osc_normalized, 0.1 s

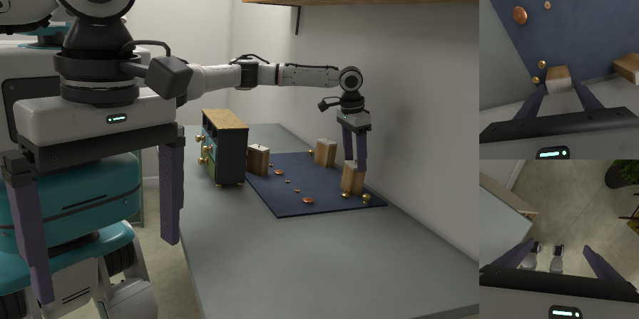R 430 -96 260, 0 0 -100, 0 -100 0, 128. L 279 771 106, 14 19 -97, -81 59 0, 75. Base. Camera 735 -245 497, -63 69 -36, 72 69 6

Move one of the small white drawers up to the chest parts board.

[0.000, 0.000, 0.000, 0.000, 0.000, 0.000, -1.00, -0.001, 0.002, -0.005, 0.000, 0.000, 0.000, -0.18, 0.000, 0.000, 0.000]
